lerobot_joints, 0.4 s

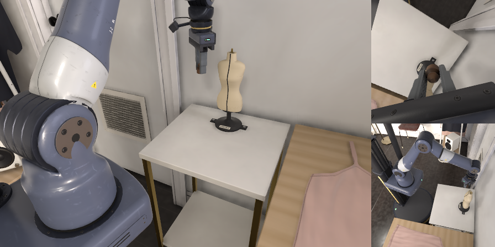R joints -10 45 65 1 71 43, 592 102 214, -1 2 -100, 54 84 1, 27. Torso joints 482. Base. Camera -46 -388 507, 63 57 -54, 64 -76 -5
{"j1.pos": -10.4, "j2.pos": 44.6, "j3.pos": 64.6, "j4.pos": 1.1, "j5.pos": 71.0, "j6.pos": 42.5, "grip.pos": 24, "t1.pos": 481.5, "forward.pos": 0.0, "left.pos": 0.0, "turn_left.pos": 0.0}

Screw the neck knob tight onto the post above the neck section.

{"j1.pos": -6.2, "j2.pos": 43.7, "j3.pos": 50.7, "j4.pos": 0.0, "j5.pos": 85.7, "j6.pos": 23.1, "grip.pos": 17, "t1.pos": 481.5, "forward.pos": 0.0, "left.pos": -0.1, "turn_left.pos": 0.0}
